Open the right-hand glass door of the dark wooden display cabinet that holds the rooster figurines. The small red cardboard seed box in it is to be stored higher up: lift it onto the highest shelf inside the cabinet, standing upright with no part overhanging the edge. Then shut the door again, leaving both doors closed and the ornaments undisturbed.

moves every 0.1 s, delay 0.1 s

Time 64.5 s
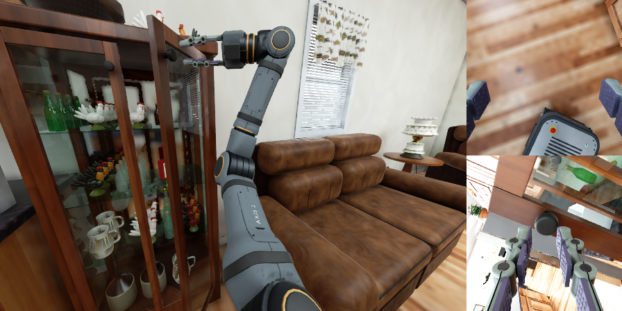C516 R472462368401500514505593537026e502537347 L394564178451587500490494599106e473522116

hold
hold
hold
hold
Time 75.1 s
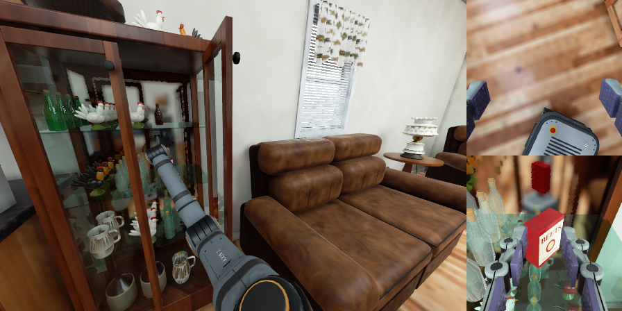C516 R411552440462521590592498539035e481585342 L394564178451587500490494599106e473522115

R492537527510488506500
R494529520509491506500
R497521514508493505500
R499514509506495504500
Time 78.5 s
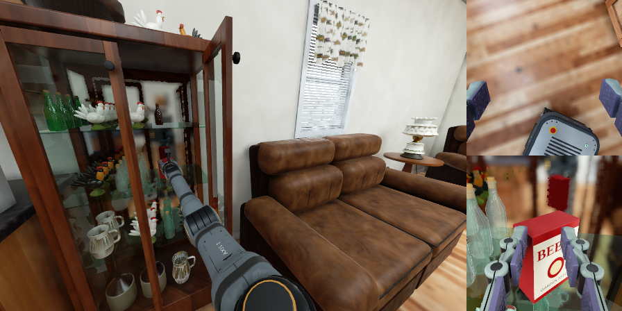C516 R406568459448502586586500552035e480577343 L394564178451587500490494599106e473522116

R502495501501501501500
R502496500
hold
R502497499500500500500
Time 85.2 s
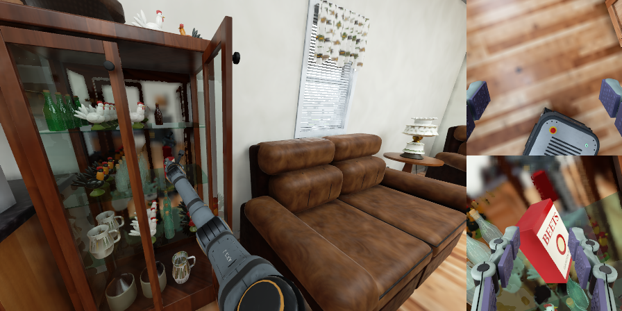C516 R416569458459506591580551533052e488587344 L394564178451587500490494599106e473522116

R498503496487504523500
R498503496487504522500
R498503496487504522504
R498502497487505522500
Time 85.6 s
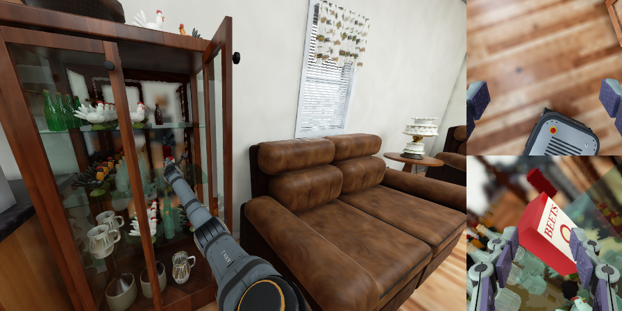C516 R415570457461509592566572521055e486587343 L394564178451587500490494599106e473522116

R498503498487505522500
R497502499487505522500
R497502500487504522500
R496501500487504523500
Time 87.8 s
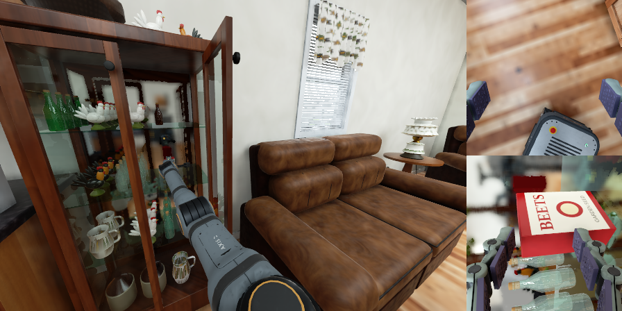C516 R410573461463521591508598481061e476568342 L394564178451587500490494599106e473522116

R502502499500499500500
R501503499
R501502498
R501502498
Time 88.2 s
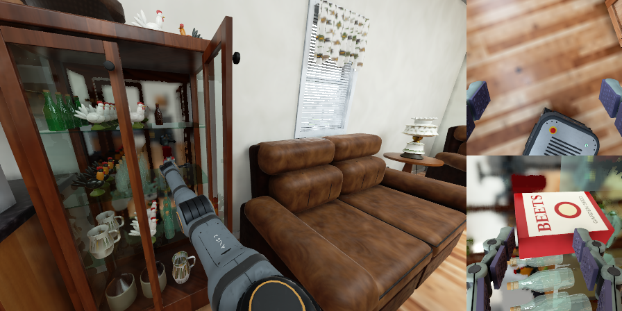C516 R410574462462521590508598481061e476568342 L394564178451587500490494599106e473522116

hold
hold
R502500497501500500500
R502500496
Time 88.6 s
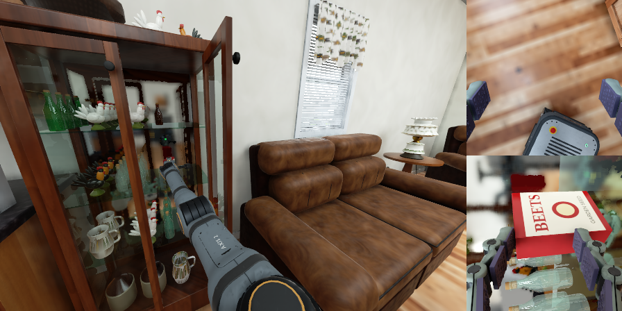C516 R410574462462520590508598481061e476569342 L394564178451587500490494599106e473522116

R502500494502500499500
R502500494502499499500
R502500494502497499500
R503500496502494499500
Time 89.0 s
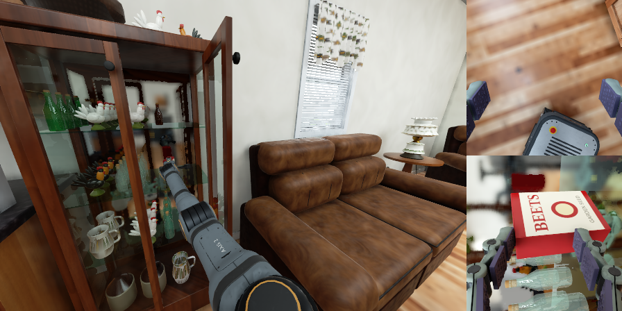C516 R410574461462519591508598483061e477574342 L394564178451587500490494599106e473522116

R503500497501492499500
R503500498501490500500
R503500499500489500500
R503500499500489500500
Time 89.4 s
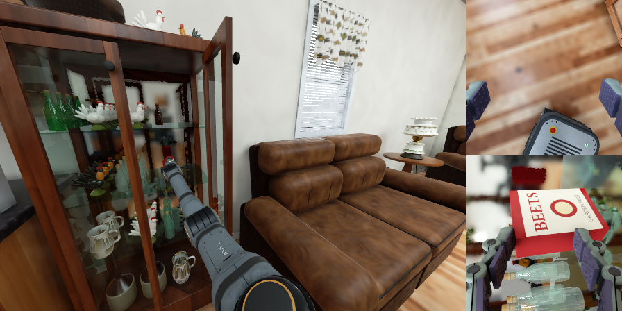C516 R410574460456518588510598485062e480578343 L394564178451587500490494599106e473522116

R503500500500489500500
R503500500500488500500
R504500500500488500497
R503500500500489500500
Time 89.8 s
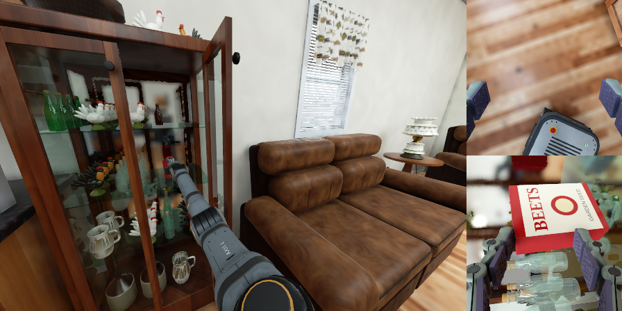C516 R411574460446518582512598487062e484579345 L394564178451587500490494599106e473522116

R503500500500490500500
R503501500499491500500
R503501500499492500500
R503500500499493500500
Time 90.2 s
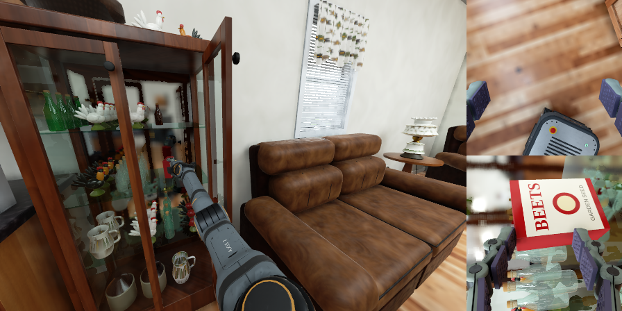C516 R411574460437517576513598488060e486577347 L394564178451587500490494599106e473522116

R502500500500495500500
hold
hold
hold
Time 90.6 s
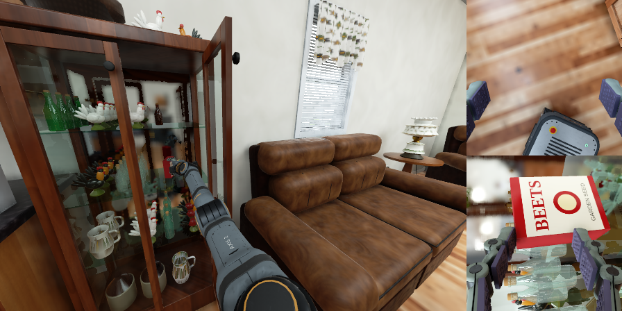C516 R412574460433517572514598489060e486574347 L394564178451587500490494599106e473522116

hold
hold
R501501498499502499500
R501501496499504499500
R500501494499508499500
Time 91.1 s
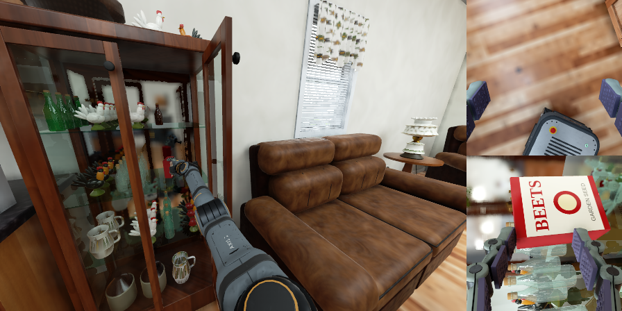C516 R412574460433517572514598489059e486574347 L394564178451587500490494599106e473522116

R499501493500511499500
R498501492500515500500
R498501492500517500500
R497501491500519500500
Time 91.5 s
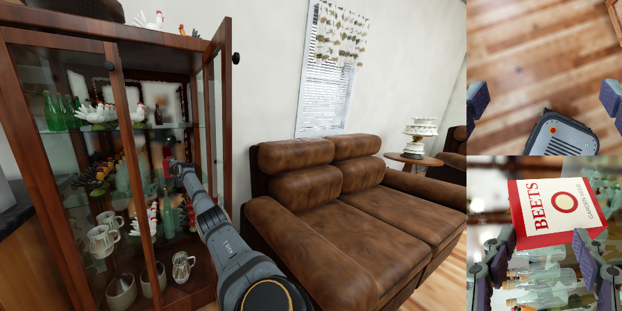C516 R411574459440518578514598488060e487580346 L394564178451587500490494599106e473522116

R497501492499520501500
R498501493499520501500
R498501494499520502500
R498501495499517502500
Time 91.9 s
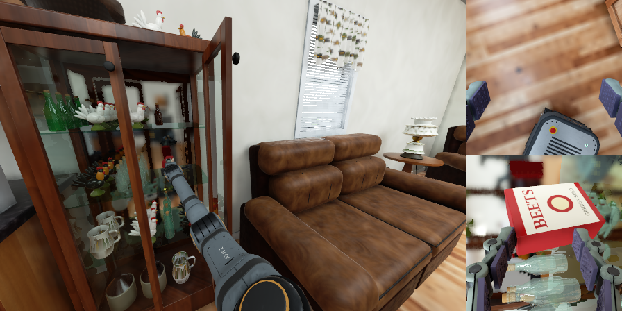C516 R410574456458518589510598485060e481584343 L394564178451587500490494599106e473522116

R499501496499513503500
R501501498499507502500
R502501499499501502500
R505501500499495501500
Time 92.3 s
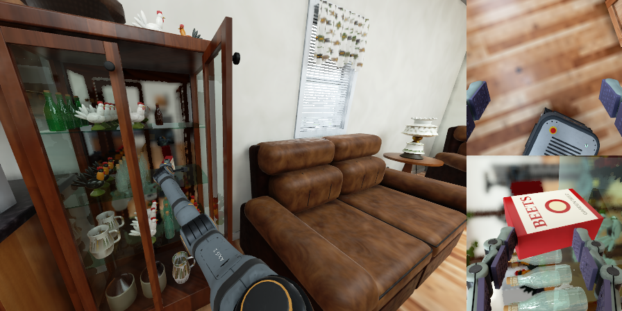C516 R410575455469517594505598483060e478583341 L394564178451587500490494599106e473522116

R506501501499490501500
R507501501499487500500
R506501501499485500500
R506501501499484500500
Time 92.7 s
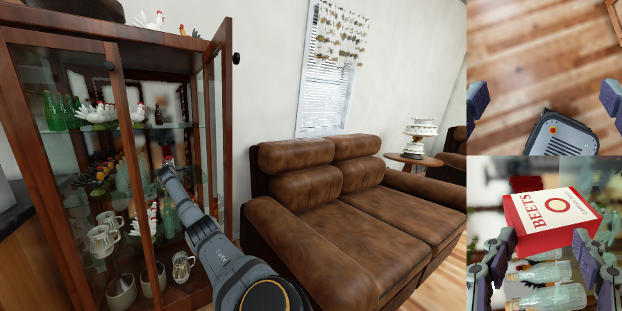C516 R411575456463518591505598483060e481585342 L394564178451587500490494599106e473522116

R506500502499484500500
R506501502499486500500
R505500502499488500500
R505500501500490500500
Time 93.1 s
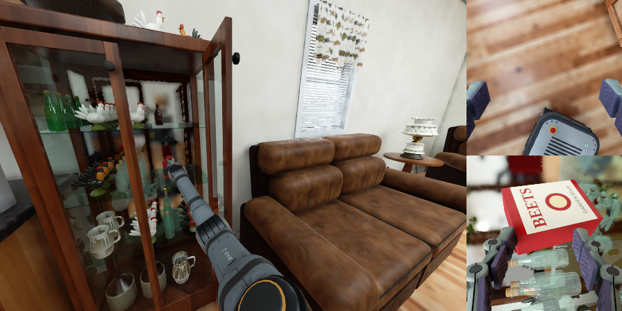C516 R412574456447518583508598484060e489585346 L394564178451587500490494599106e473522116

R504500500500493500500
R503500500500495500500
hold
hold
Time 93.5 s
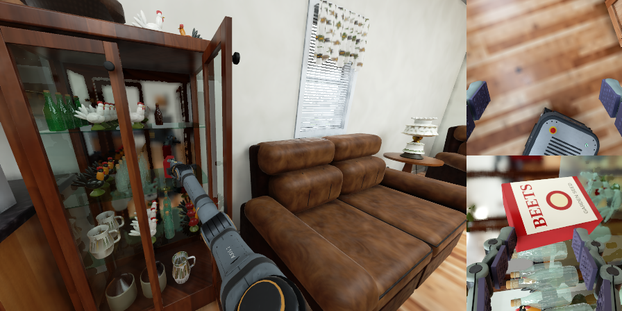C516 R413574456441518579509598485059e491585346 L394564178451587500490494599106e473522116

hold
hold
hold
R503495497
R504491495
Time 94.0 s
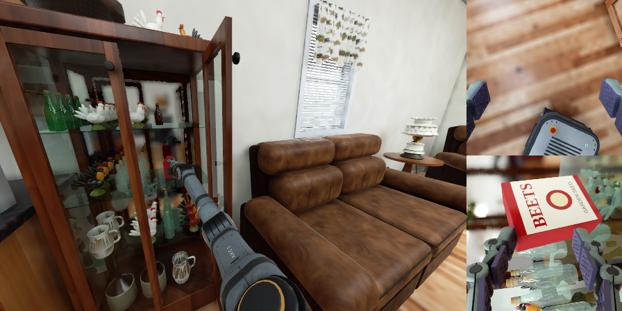C516 R413574456440518578509598485059e491585347 L394564178451587500490494599106e473522116

R504489496501503497500
R502490498503506495500
R499495500502510497500
R496497501500511500500
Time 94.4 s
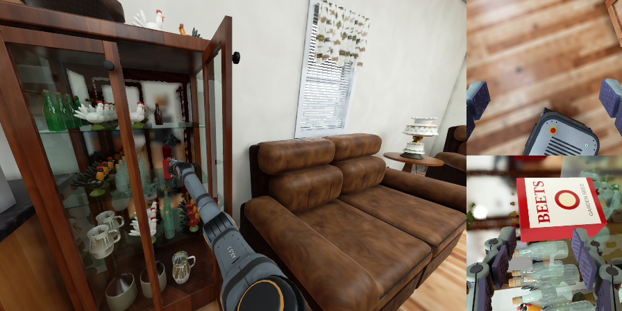C516 R414572455442519580511598485059e492585346 L394564178451587500490494599106e473522116

R496499501498509502500
hold
R500498499499503501500
hold
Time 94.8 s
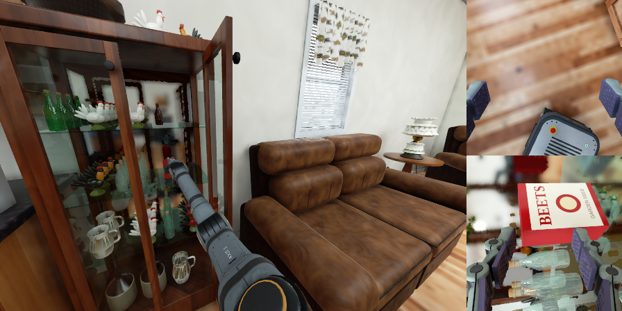C516 R413572456450519585510598483059e487584345 L394564178451587500490494599106e473522116

hold
hold
R501498500503499497500
R502497500505499493496
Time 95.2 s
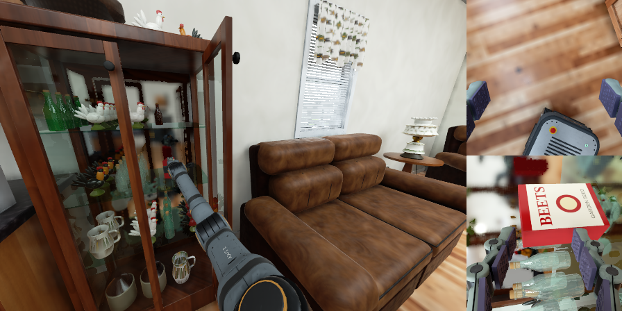C516 R413572456451519585509598483059e487584345 L394564178451587500490494599106e473522116

R503496502509498488500
R504494502511497484494
R504494503513497481500
R505493503514497480497
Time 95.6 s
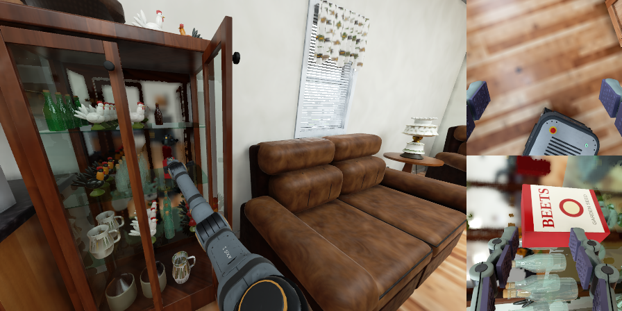C516 R413572457452518586519598490052e487584345 L394564178451587500490494599106e473522116

R505493504514497480500
R506493505514497480497
R506493506514498480500
R505493507514499480500
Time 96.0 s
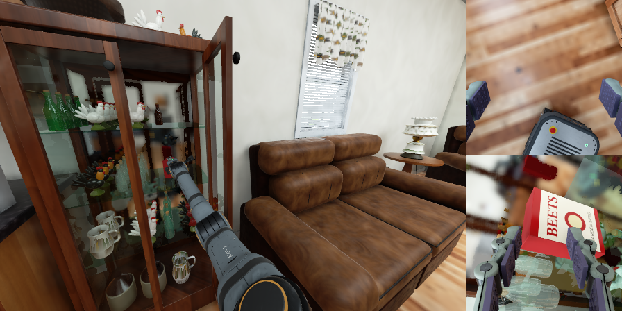C516 R415570458452516586540592505046e487583345 L394564178451587500490494599106e473522116

R504493507514499481500
R502494507513499481500
R501494508513500482500
R499494508513500482497
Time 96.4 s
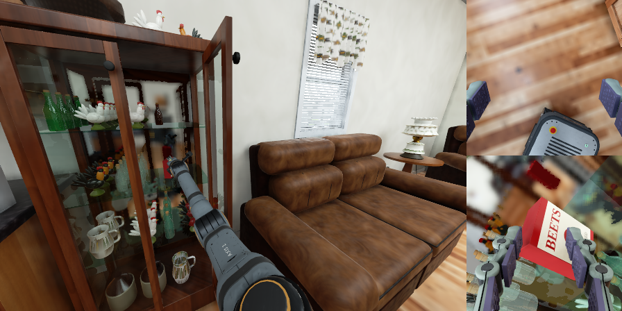C516 R416568461454513588558580518046e486581345 L394564178451587500490494599106e473522116

R497494508512501483500
R496495506510501485500
R496497505508501488500
R497499504506501492500
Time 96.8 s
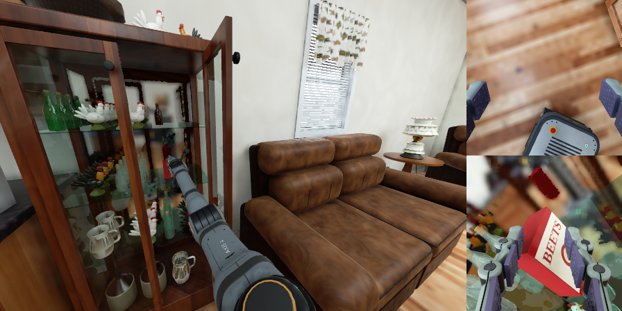C516 R415567464456510589571565527043e482576345 L394564178451587500490494599106e473522116

R498500502503500495500
R498501500
hold
R501501499
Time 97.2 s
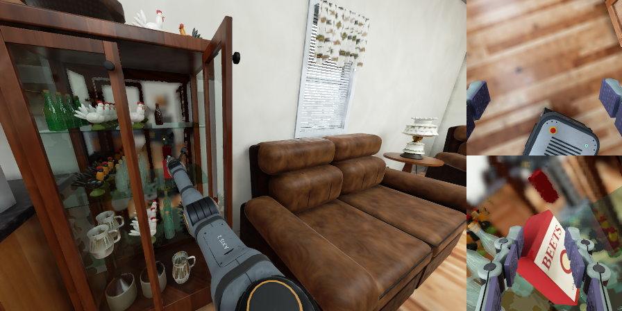C516 R414567465458509590576558530043e479570344 L394564178451587500490494599106e473522116

R501500499501500500500
R502501499
hold
hold
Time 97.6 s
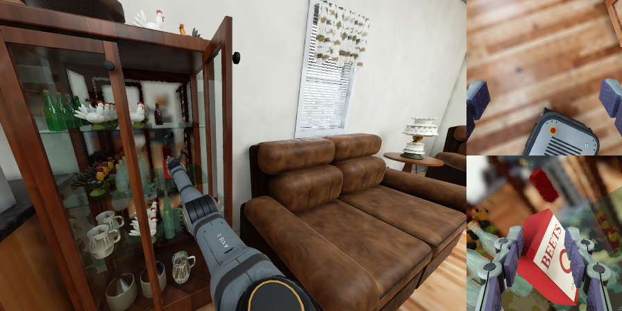C516 R414568465457508590576557531043e479568344 L394564178451587500490494599106e473522116

R502500498
R503500497
R504500495
R505500493
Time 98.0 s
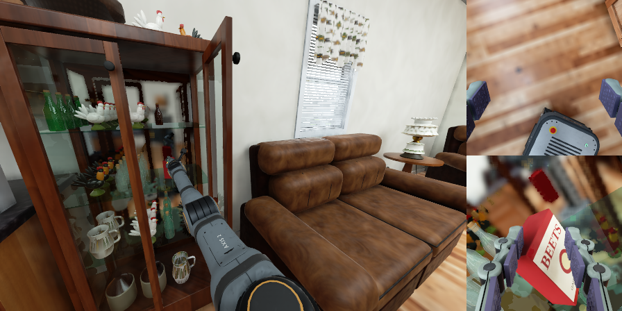C516 R414568465457508590576558531044e479570344 L394564178451587500490494599106e473522116

R505500491
R505501490
R505501490
R505501490
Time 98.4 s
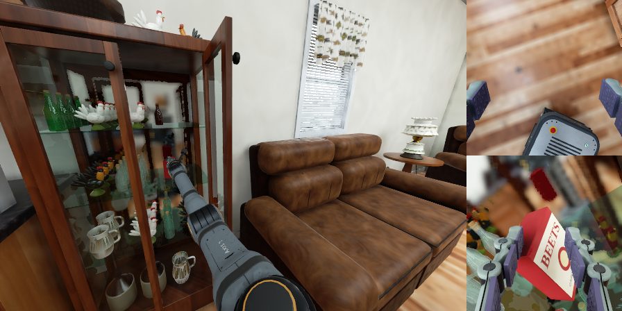C516 R415568463458508590576558531044e482578345 L394564178451587500490494599106e473522116

hold
R503501495
hold
hold
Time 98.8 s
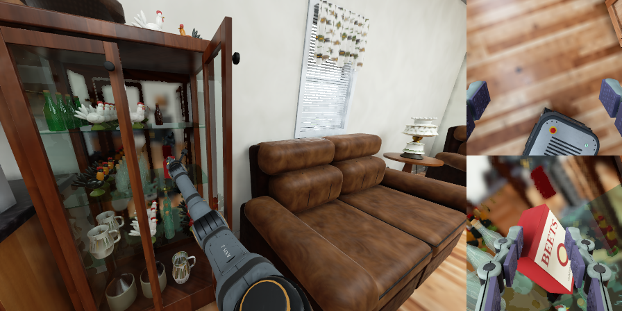C516 R416568461458508590576558531044e485582345 L394564178451587500490494599106e473522116

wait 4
R500500499
hold
hold
R501499499
hold
R502499498
hold
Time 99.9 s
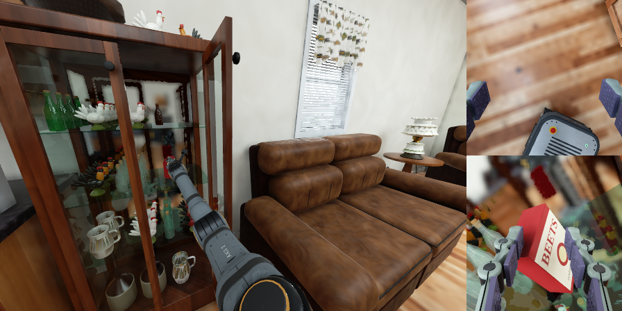C516 R416568461457508590576558531044e486583345 L394564178451587500490494599106e473522116

R502499497
R502499496
R502499496
R502499496
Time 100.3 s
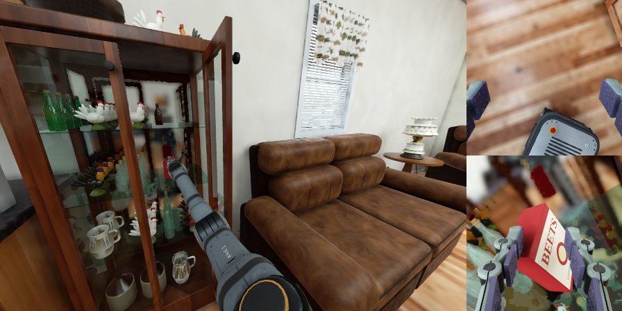C516 R417568461457508590576557531044e486583345 L394564178451587500490494599106e473522116

R502498496
R503498496
R503498496
hold
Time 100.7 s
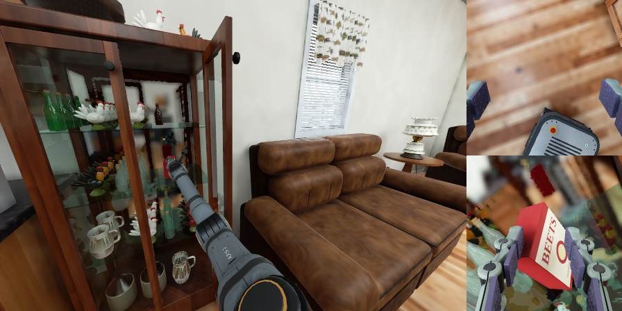C516 R417568460457508590576557531043e487585345 L394564178451587500490494599106e473522116

R502497497
hold
R501496498
R500496499
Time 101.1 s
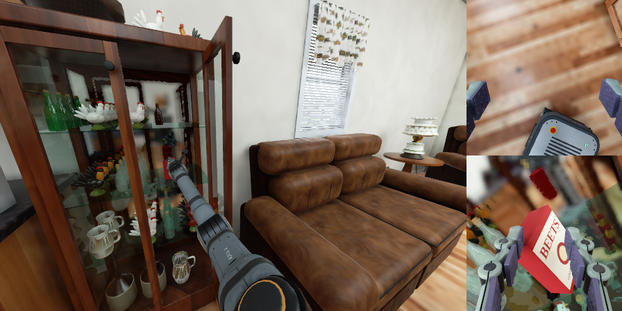C516 R417567459457508590576557531043e488586345 L394564178451587500490494599106e473522116

R500495501
R498495503
R497495505
R496496508
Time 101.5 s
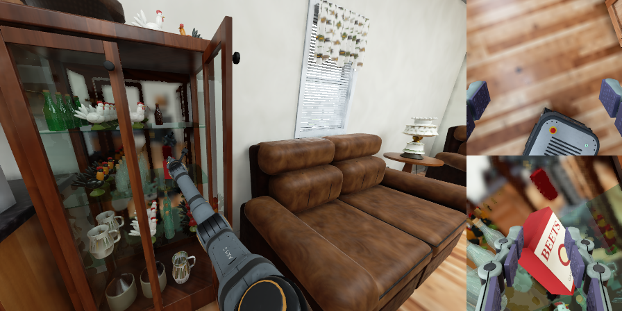C516 R417566460457508590576557531043e487584345 L394564178451587500490494599106e473522116

R495498509
R495498510
R494499509
R495499508
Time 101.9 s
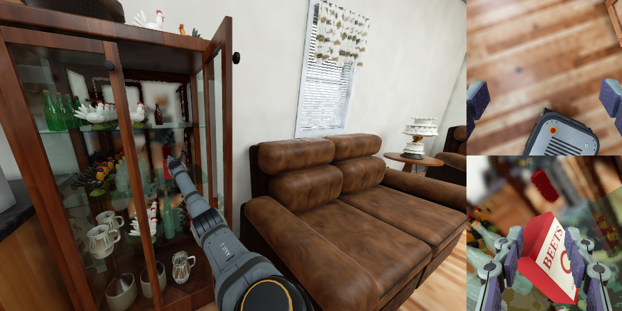C516 R416566462457508590576557531043e483579345 L394564178451587500490494599106e473522116

R496499505
hold
R499499500
hold
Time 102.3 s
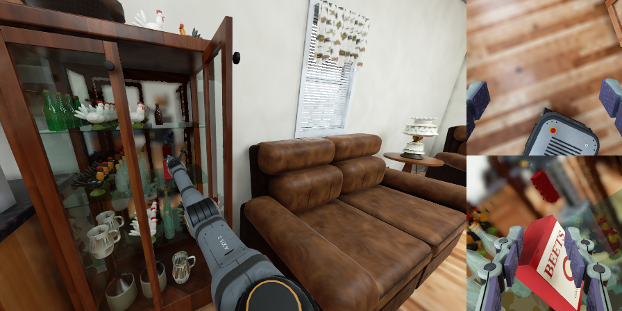C516 R414566465457508590576557531043e480571344 L394564178451587500490494599106e473522116

hold
hold
hold
R501500498
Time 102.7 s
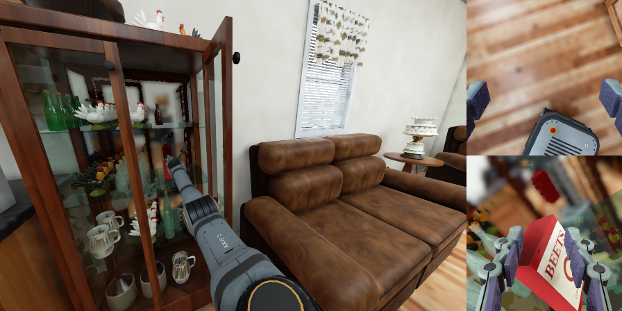C516 R414566465457508590576557531043e479569344 L394564178451587500490494599106e473522116

R501502498
R501503498
R501503499
R502502499
hold
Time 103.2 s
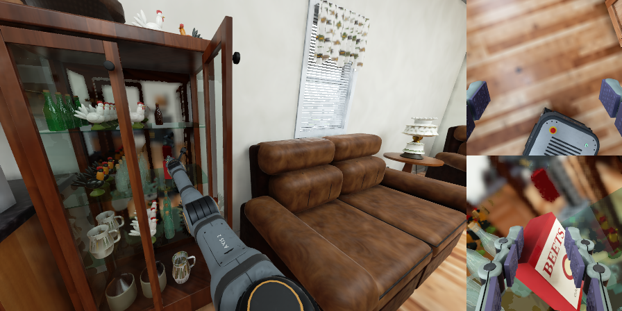C516 R414568465457508590576557531043e479569344 L394564178451587500490494599106e473522116

R502500497
R503500497
R504500496
R504500494
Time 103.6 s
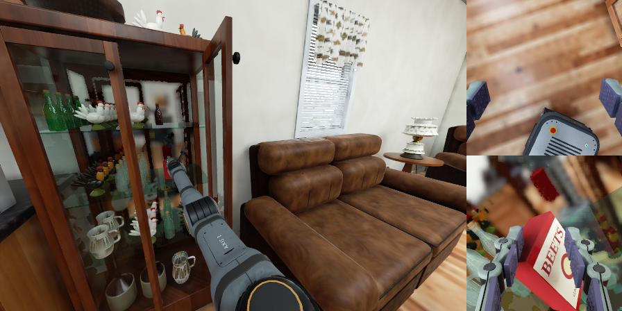C516 R414568465457508590576557531043e480570344 L394564178451587500490494599106e473522116

R505500493
R505500491
R506500491
R506500491
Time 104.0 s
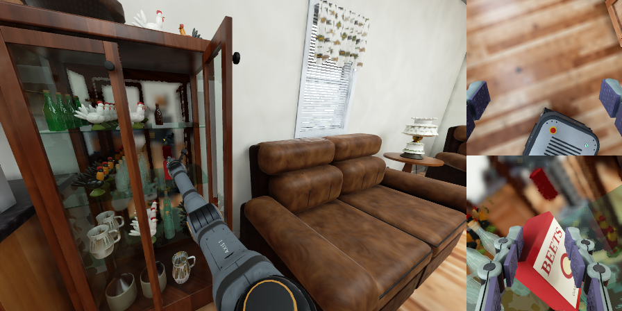C516 R415568464458508590576557531044e482577344 L394564178451587500490494599106e473522116

R505500493
hold
hold
hold
